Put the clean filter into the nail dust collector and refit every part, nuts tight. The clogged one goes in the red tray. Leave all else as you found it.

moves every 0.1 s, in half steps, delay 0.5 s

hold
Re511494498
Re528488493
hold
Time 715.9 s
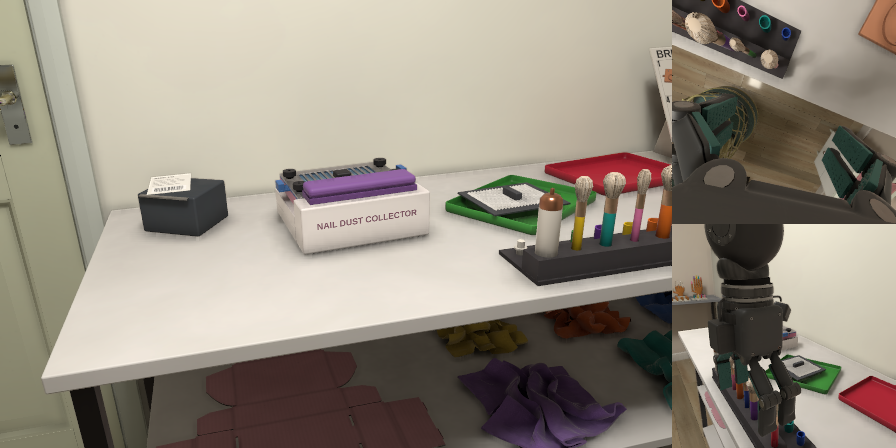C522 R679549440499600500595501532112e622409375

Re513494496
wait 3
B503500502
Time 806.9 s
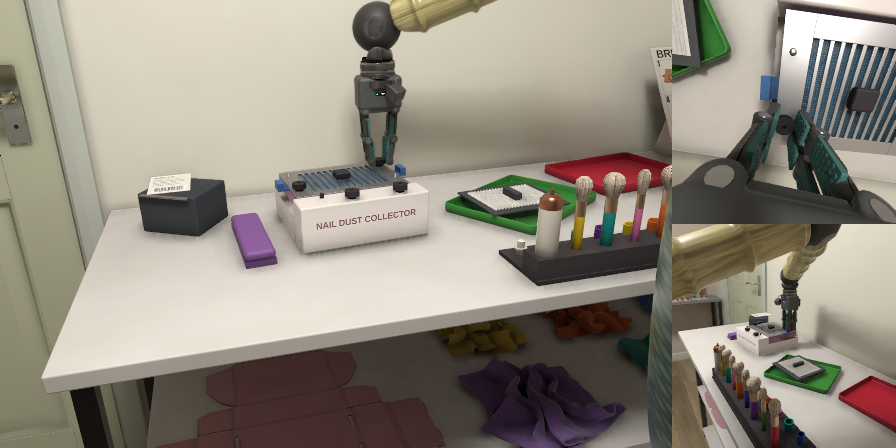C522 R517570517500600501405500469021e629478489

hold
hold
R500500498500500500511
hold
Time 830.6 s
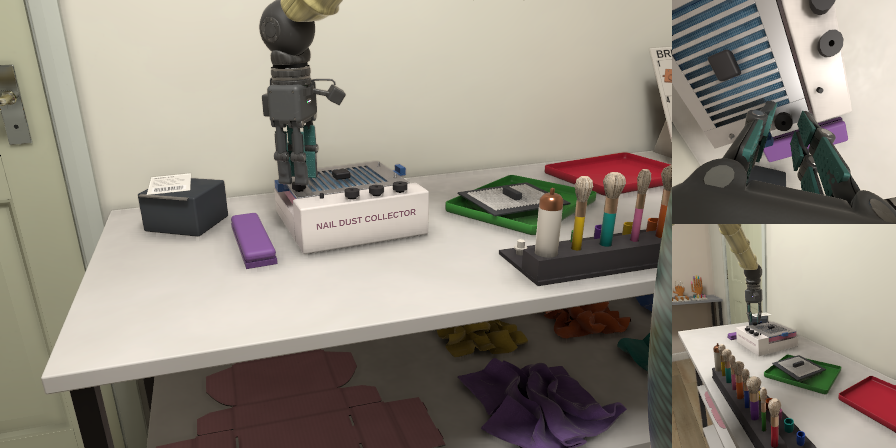C522 R481570484500600500467500405032e560442428

hold
R500500500500500500500
hold
hold
R500500500500500500492
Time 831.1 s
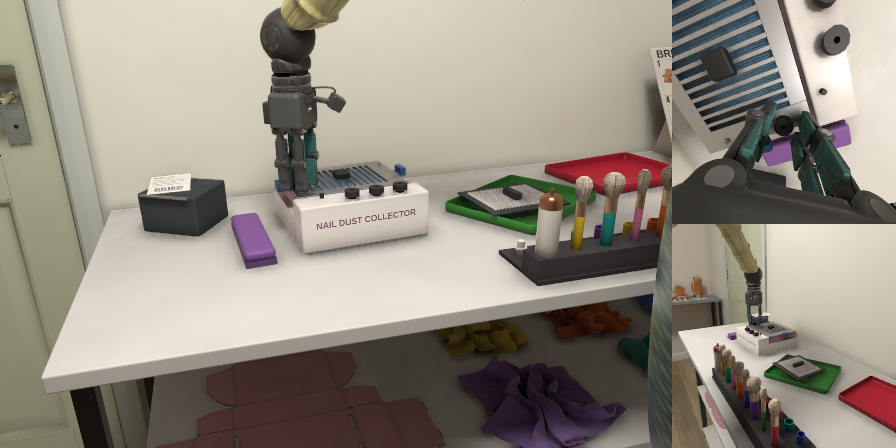C522 R481571483500600500467500405031e560442428

hold
hold
R500498500500468500500
R500498500500436500500
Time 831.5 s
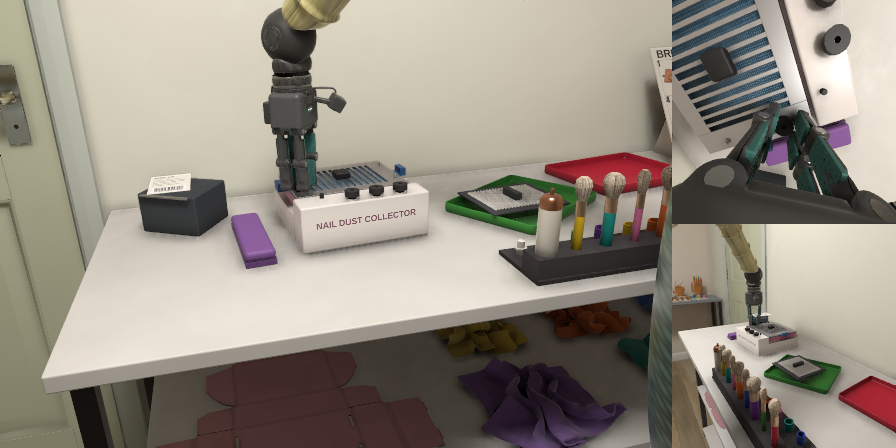C522 R481571483500600500467500405021e560442428

R500498500500412500500e536506549
R500498500500398500500
R500498500500394500500e544514561
R500498500500394500500
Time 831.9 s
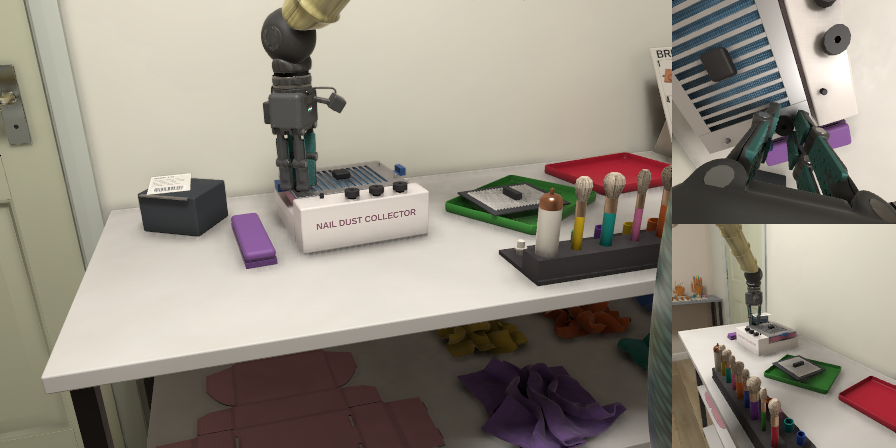C522 R481571483500600500476500403021e561442430

R500498500500394500500e540520560
R500498498500396500500
R500498498500396500500e539526556
R500498498500394500500
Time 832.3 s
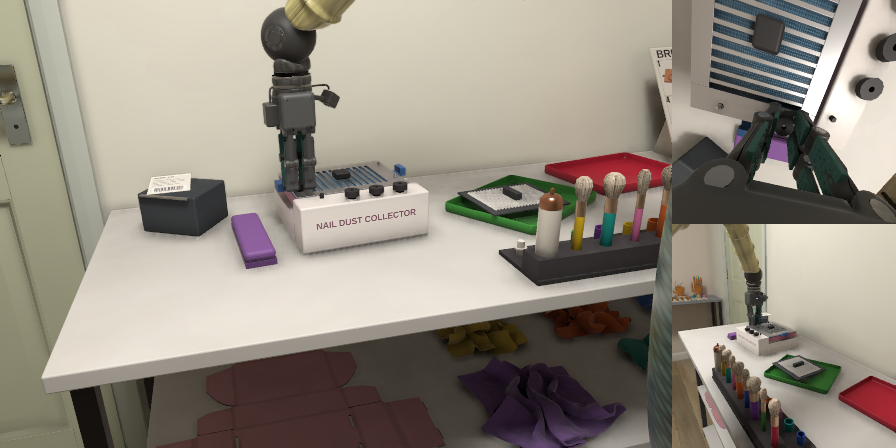C522 R481571483500600500547500412021e569444441

R500498498498394500500
R500498498498394500500e534536549
R500498498498394500500
R500498500498394500500e528540546
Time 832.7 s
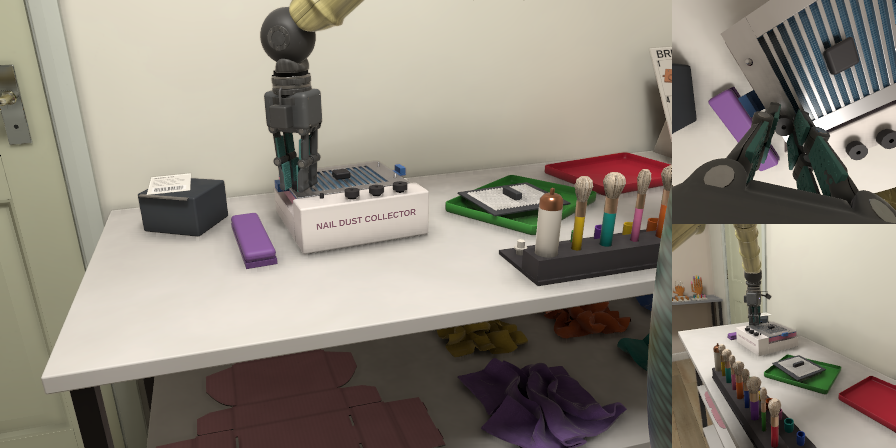C522 R481571483500600501596500473021e578449453

R500498500498394500500
R500498500498394500500e524540539
R500498498500394500500
R500498498500396500500e521540532
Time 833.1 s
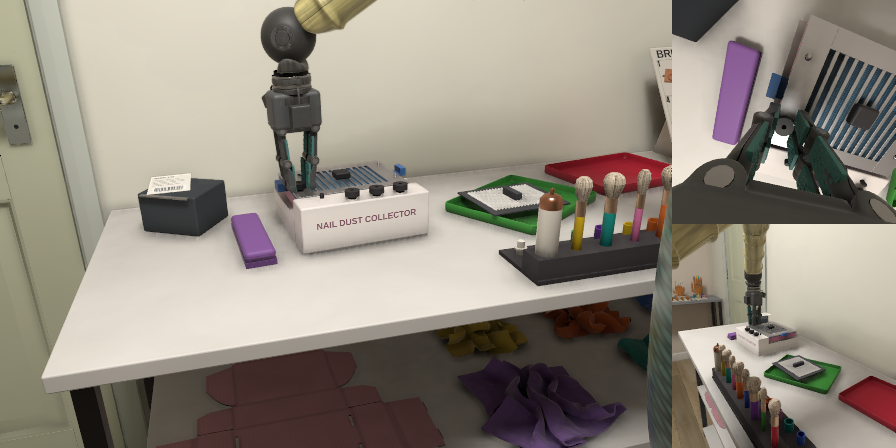C522 R481571483500600501586500552021e585456464

R500498498498396500500
R500498498500394500500e515538527
R500498498500394500500
R500498498498394500500e512536522
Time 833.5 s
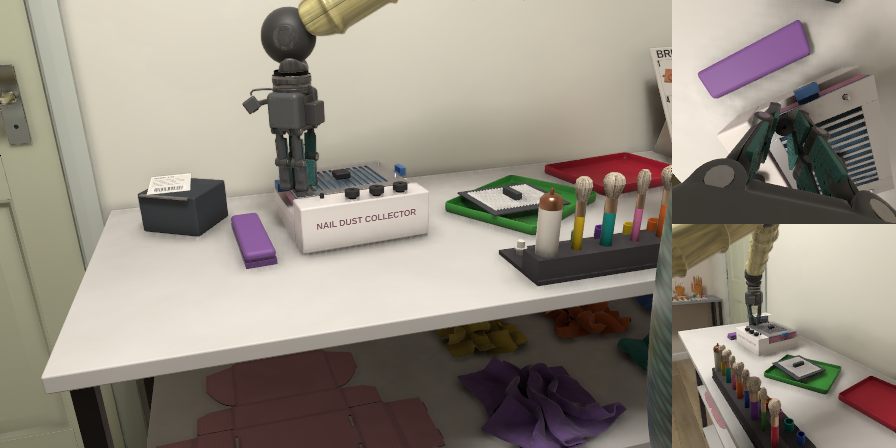C522 R481571484500600500521500598021e590464472

R500498498500394500500
R500498498500394500500e511538520
R500498498500394500500
R500498500498394500500
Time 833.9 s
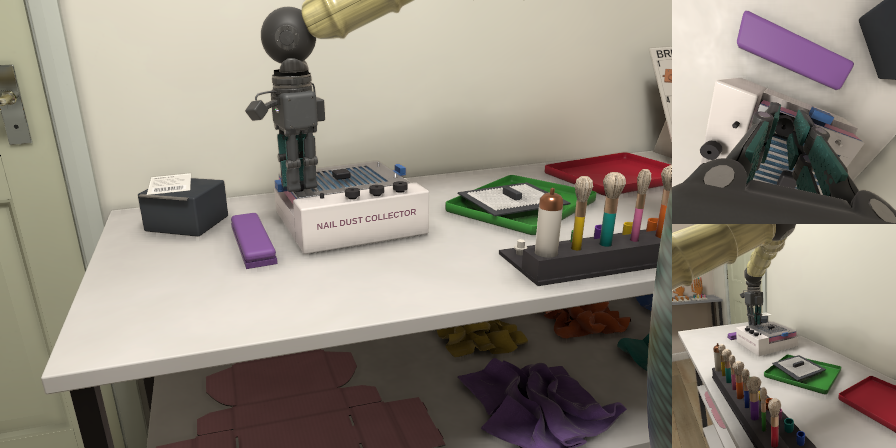C522 R481571484500600500436500577021e594473478

R500498500500396500500e508530514
R500498500500398500500
R500498500498398500500e506526511
R500498498500400500500e506526511
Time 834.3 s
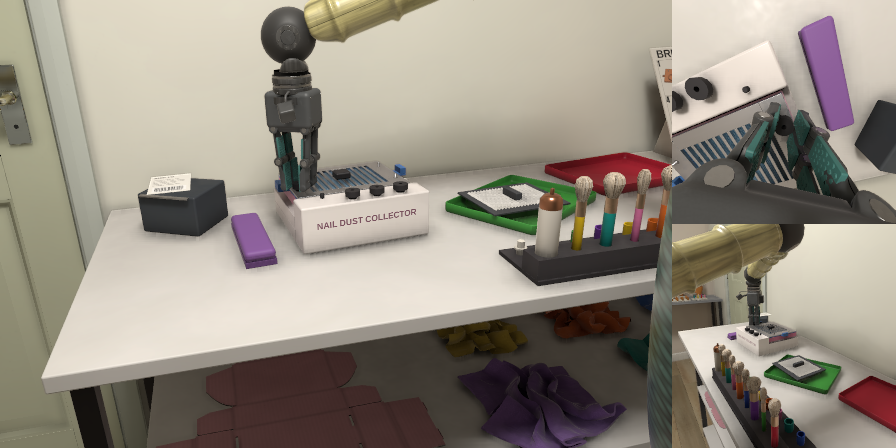C522 R481570484500600500401500517021e596480482

R500498498500408500500
R500498498498420500500e503520507
R500498498500450500500
R500498498500482500500
